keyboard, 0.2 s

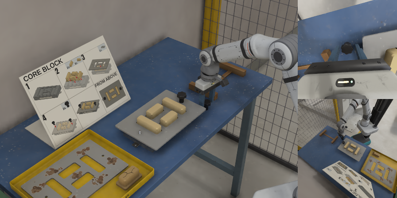R 235 1086 1444, 0 100 0, -74 0 -67, 50. Base. Camera 1124, 0 59 80, 100 1 0

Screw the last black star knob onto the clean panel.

> x40
